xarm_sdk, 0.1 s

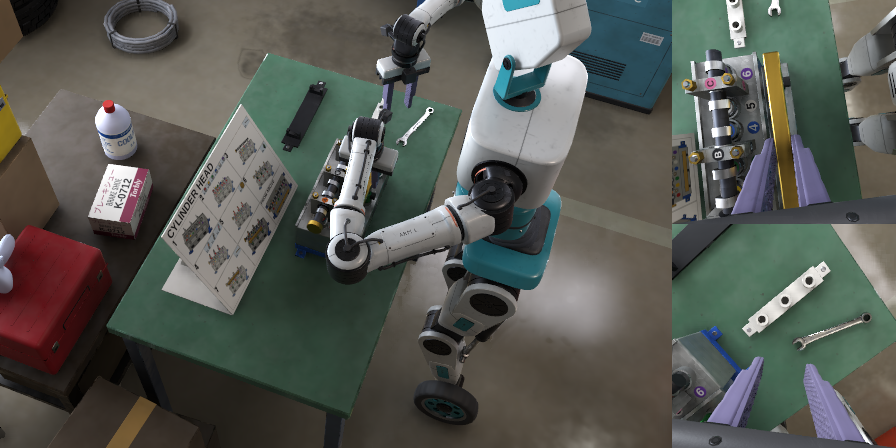R 356 -181 972, 0 0 -100, -73 -68 0, 50. L 344 86 976, 0 -25 -97, -100 -1 0, 19. Base. Camera 78 1233 2517, 16 -54 -83, -94 -34 4
right.set_servo_cartesian([355.5, -181.0, 971.8, -180.0, 0.2, -47.0])
right.set_gripper_position(335)
left.set_servo_cartesian([344.2, 86.4, 975.8, 179.8, -14.3, -89.6])
left.set_gripper_position(128)
base.move(0.0, 0.0, 0.0)

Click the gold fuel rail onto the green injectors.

right.set_servo_cartesian([355.5, -180.9, 971.7, -180.0, 0.2, -47.0])
left.set_servo_cartesian([344.2, 86.4, 973.8, 179.9, -14.3, -89.6])
left.set_gripper_position(2)
base.move(0.0, 0.1, 0.0)
